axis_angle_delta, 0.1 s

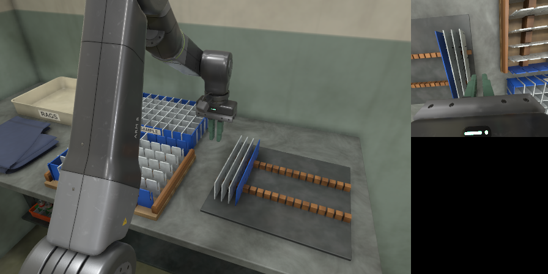R 596 -23 153, 0 1 -100, 4 100 1, 12. Base. Camera -76 -238 630, 78 29 -56, 35 -94 0

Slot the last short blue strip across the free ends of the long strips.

position: 1.4 -5.3 -0.1; rotation: -0.79 0.02 -0.61 0.2
base: 0.0 0.0 0.0
